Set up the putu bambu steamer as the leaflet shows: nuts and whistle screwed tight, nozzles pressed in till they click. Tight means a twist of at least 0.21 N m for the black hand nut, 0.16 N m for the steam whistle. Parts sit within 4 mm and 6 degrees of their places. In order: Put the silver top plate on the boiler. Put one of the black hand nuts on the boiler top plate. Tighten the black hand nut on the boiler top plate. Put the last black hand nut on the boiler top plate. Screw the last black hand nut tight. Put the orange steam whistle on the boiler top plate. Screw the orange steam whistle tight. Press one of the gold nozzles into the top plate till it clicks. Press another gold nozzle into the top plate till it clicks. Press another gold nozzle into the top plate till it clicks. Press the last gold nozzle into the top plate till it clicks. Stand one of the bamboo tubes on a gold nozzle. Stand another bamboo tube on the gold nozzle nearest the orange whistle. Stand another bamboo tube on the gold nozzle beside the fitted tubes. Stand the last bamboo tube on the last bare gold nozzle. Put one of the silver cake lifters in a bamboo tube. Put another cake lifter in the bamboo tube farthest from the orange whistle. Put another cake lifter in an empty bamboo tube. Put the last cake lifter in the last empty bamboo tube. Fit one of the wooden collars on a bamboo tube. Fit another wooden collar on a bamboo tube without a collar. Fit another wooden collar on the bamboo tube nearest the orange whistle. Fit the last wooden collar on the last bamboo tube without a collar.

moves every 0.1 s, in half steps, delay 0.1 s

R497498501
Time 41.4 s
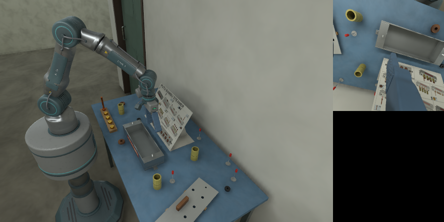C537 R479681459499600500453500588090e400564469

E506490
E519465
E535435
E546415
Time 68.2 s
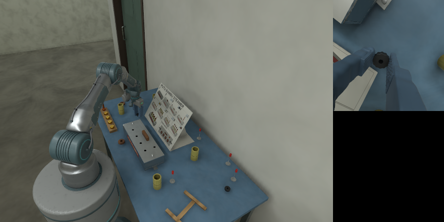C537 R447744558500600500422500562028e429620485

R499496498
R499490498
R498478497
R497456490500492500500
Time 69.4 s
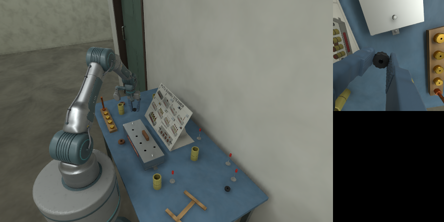C537 R442723543500600501400500500028e425597473

R480500443500430500500
R482508445498436500500
R485518452498444499500
R488520465500458500500
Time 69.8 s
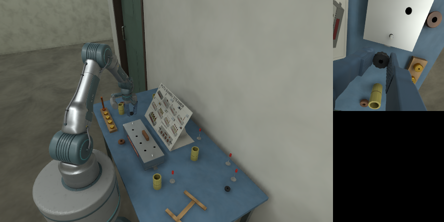C537 R438725532500600500412500452028e423590468

R491518476500472500500
R495510487500486500500
R498502493
hold
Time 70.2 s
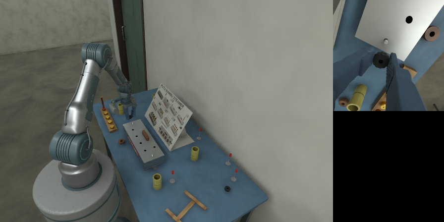C537 R436728528500600500422500437028e423590468

R500496497500500500500
R500498497
R501500496
R503500493
R507504488
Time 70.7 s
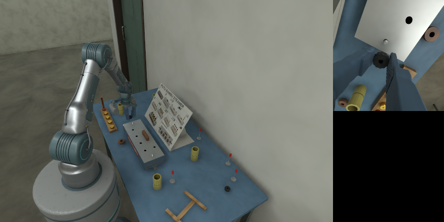C537 R437729527500600500422500437028e423590468

R512508482
R516512477
R516510477
R514508480
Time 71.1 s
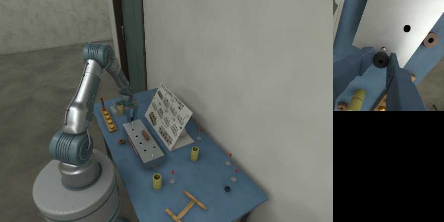C537 R440731524500600500422500437028e425590468

R507504485
R503504493
R498506499
R497508500
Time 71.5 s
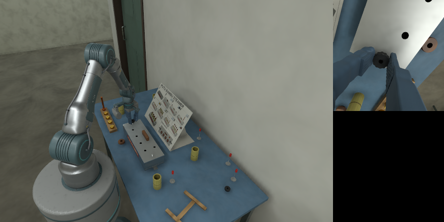C537 R441733522500600500422500437028e427590468

R498508499
hold
hold
R500500497
R500494497
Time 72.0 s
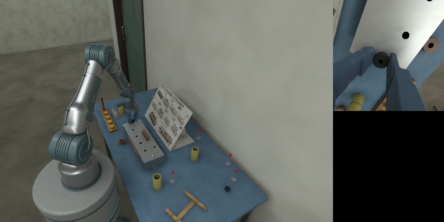C537 R441733522500600501422501437028e427591468

R498492499
hold
R497500497
R500506497
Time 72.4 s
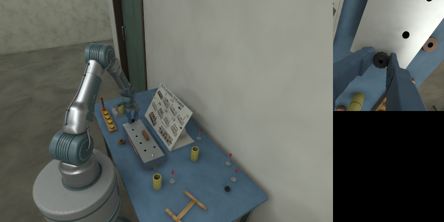C537 R441733522500600500422500437028e426590468

R500508497
R500508497
hold
hold
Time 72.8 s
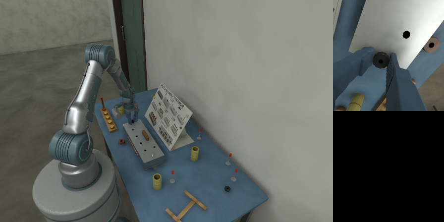C537 R441734522500600500422500437028e427591469

hold
R500502497
R500504497
R500506497
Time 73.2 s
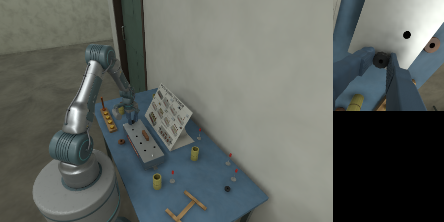C537 R441735522500600500422500437028e427592469

R500504497500504500500
R498502499500530500500
R496502502500560500500
R497502505500586500500
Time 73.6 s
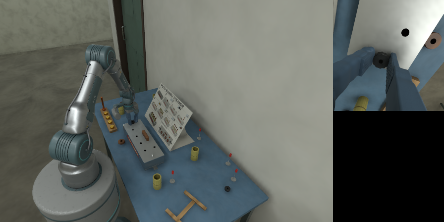C537 R440736523500600500414500449028e427593470

R498502508500604500500
R500502508500612500500
R501502508500614500500
R505502507500614500500
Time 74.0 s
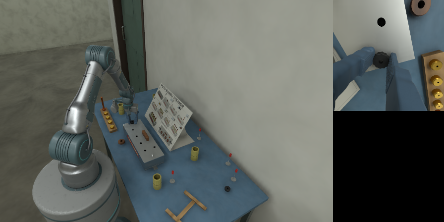C537 R440736525500600500403500522028e426593470

R506502506500612500500
R510502505500612500500
R511502503500614500500
R513502499500614500500
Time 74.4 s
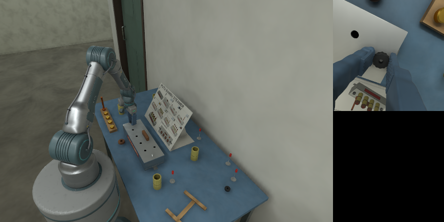C537 R441736528500600500451500587028e427595471

R514502497502612501500
R513502494500612500500
R514502492500612500500
R512502489500612500500
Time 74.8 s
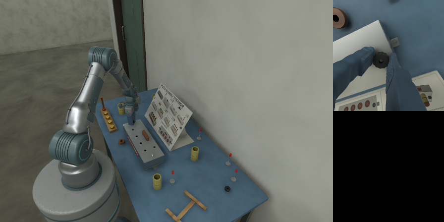C537 R444736528500600500532500595028e428595471

R512502488500614500500
R509502486500614500500
R506502484500610500500
R504502484500596500500
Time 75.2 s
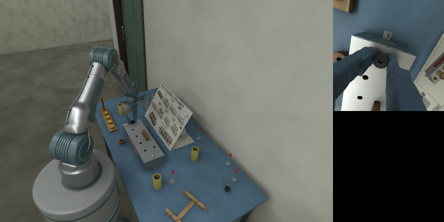C537 R446736526500600500592500540028e429595471

R502502486500576500500
R501502490500544500500
R500502494500516500500
hold
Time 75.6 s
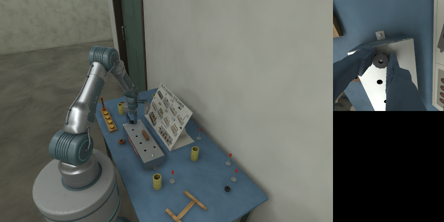C537 R447736525500600500600500495028e430595470

hold
R500502496500500500511
hold
hold
hold
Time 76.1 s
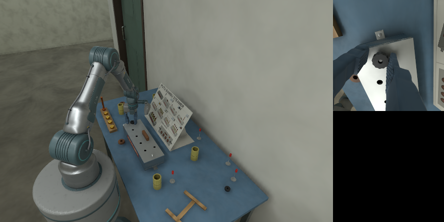C537 R447737525500600500600500495039e430595470

R500496498502484500500
R504496504502458500500
R504496508500430500500
R497496510500406500500
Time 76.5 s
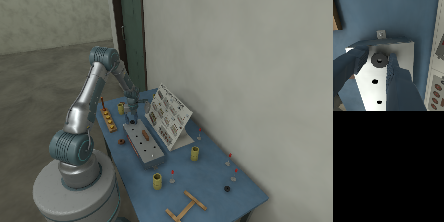C537 R448736526500600500599500516039e430595470

R491496510500396500500
R489496510500392500500
R487496508501392498500
R486496505501392499500
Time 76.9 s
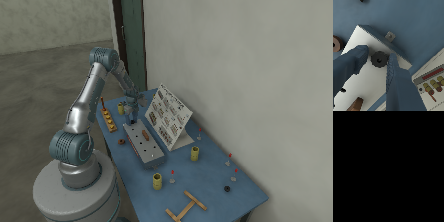C537 R446736528500600500559500580039e429596472

R482496501500392500500
R482498498500392500500
R483498496500392500500
R484496493500394500500
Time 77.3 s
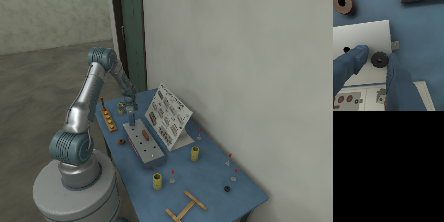C537 R442736529500600500483500599039e427596472

R486496490500394500500
R487496487500392500500
R490496484500392500500
R493498482500392500500
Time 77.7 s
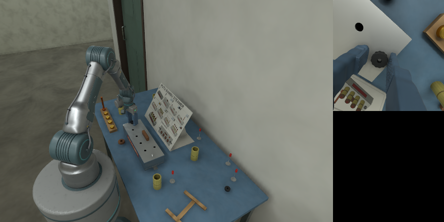C537 R440736527500600500417500556039e426595472

R497498481500392500500
R499498482500392500500
R502496482500392500500
R506496483500392500500
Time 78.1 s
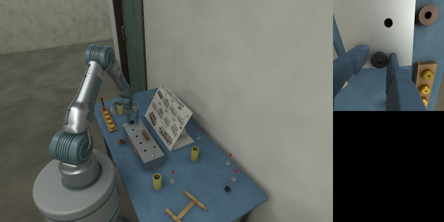C537 R439736524500600501402500479039e426593470

R507496483498392499500
R511496485499394497500
R512496489501394498500
R514498492500392500500
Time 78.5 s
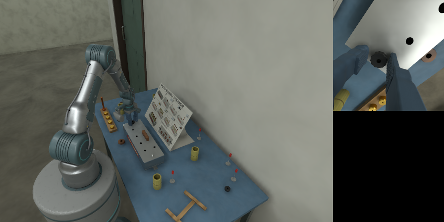C537 R441736521500600500447500415039e427592469

R515498495499392498500
R516498498499392498500
R514496499500392500500
R514496502500392500500
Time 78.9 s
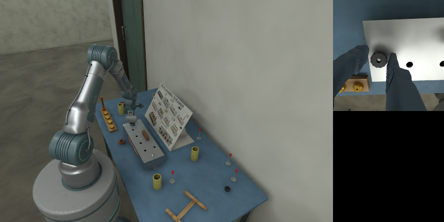C537 R445736520500600500525500403039e429592469

R511496506501400498500
R505498508501416498500
R502496507501442499461
R500496503500474500500
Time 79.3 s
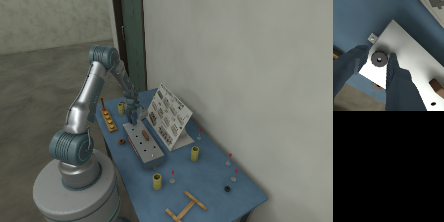C537 R446736522500600500580500440039e430593469

hold
hold
hold
hold
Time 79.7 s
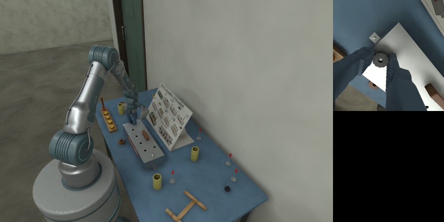C537 R446736523500600499584500446029e430593469

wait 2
R498498494503530501500
R495498492503562501500
R491498492500586500500
R489498492499600501500
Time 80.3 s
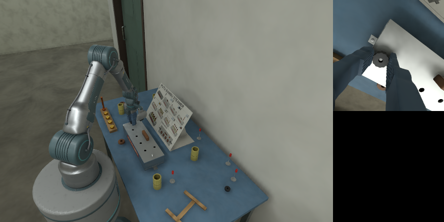C537 R446736522501600500564500424029e429593469

R487498494501608503500
R488498497501608503500
R488498499502608502500
R488498502502608502500
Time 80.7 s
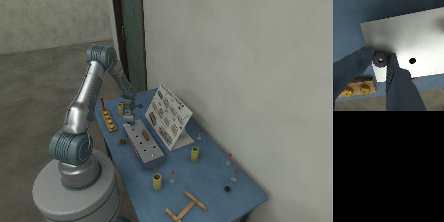C537 R443736521501600500491500400029e428592469

R491498504500608502500
R492498506501610502500
R493498507503610501500
R494498509501608501500
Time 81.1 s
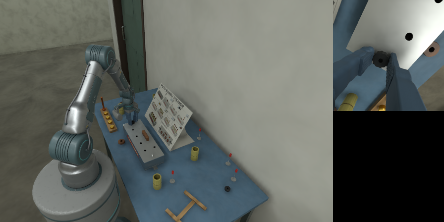C537 R440736522500600499422500438029e427593470

R499498509502608501500
R501498509502610501500
R505498509502610500500
R506498508502608500500
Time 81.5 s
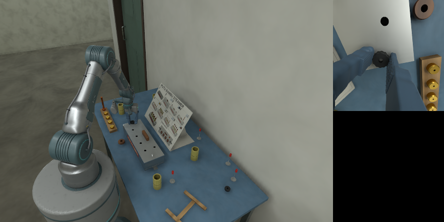C537 R440736525500600499401500513029e426594471

R508498506502608500500
R511498506502608499500
R512498503502610499500
R513498501501610499500
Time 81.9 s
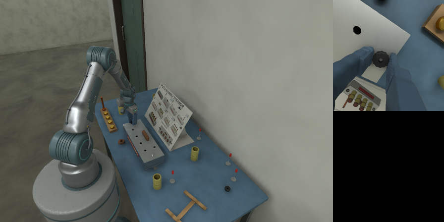C537 R441736528500600500441500580029e427595471

R514498496500608500500
R515498494500608500500
R513498492500608500500
R513498489500608498500
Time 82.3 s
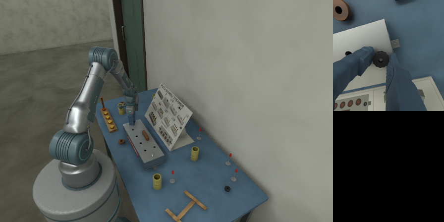C537 R444736528499600500517500598029e428596472

R511498489499608498500
R511498486500608500500
R507498484500608500500
R506498484498606499500
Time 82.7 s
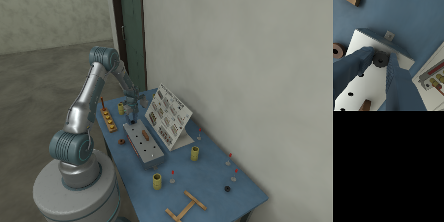C537 R446736527499600501583500556029e430595471

R502498483498592499500
R500498487498574499500
R499498490498542500500
R500498494500514500500
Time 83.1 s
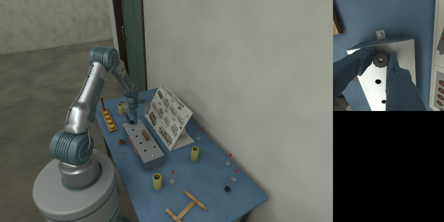C537 R447736525500600500600500497029e430594470

hold
hold
R500498496500500500510
hold
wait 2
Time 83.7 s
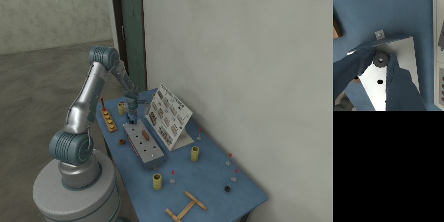C537 R447736524500600500600500494031e430594470

R498496500500494500500
R502496504500470500500
R506496508500442500500
R504498510500416500500
